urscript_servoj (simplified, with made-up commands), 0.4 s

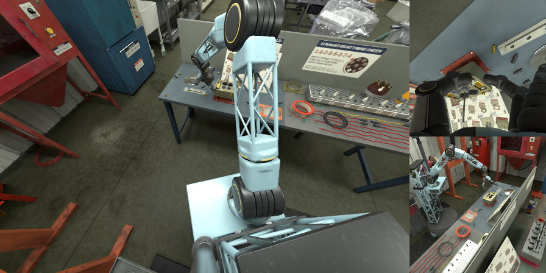R joints 5 39 12 91 -39 44 7, 862 -43 954, 22 -30 -93, 91 40 9, 21, tips 0 -24 158, 30 125 157, 0 21 160, -30 125 157. Torso joints 475. Base. Camera 24 189 1615, 53 -12 -84, -22 -98 0
servoj([0.0957, 0.6875, 0.2153, 1.5837, -0.6754, 0.7668, 0.1287])
rq_move(220)
set_thumb([0.000, -0.024, 0.158])
set_index([0.030, 0.125, 0.157])
set_middle([0.000, 0.021, 0.160])
set_ring([-0.030, 0.125, 0.157])
set_torso([0.475])
set_base([0.000, 0.000, 0.0000])

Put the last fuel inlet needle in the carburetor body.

servoj([0.0615, 0.7643, 0.1904, 1.5832, -0.8396, 0.5796, 0.0212])
set_index([0.030, 0.125, 0.158])
set_middle([0.000, 0.021, 0.161])
set_base([0.000, 0.000, -0.0002])
